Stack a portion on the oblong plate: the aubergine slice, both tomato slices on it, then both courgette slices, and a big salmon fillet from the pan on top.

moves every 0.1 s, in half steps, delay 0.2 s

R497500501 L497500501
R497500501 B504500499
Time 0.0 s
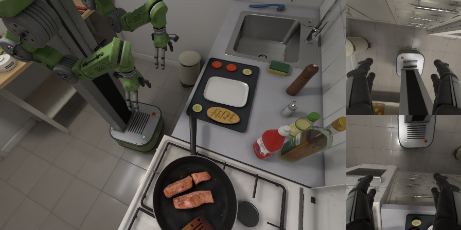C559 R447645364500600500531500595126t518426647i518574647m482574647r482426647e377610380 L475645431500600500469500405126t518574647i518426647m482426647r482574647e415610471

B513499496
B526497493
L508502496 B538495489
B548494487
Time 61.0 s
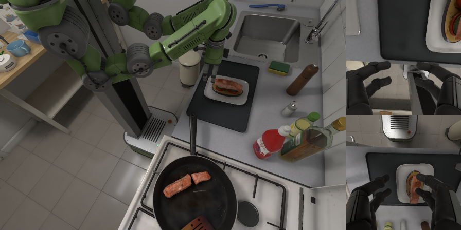C559 R531631380500600500535500594055t518464647i518535646m482535646r482464646e460595367 L538646431500600500465500406048t519532631i518468631m482468631r482531631e467610447

done
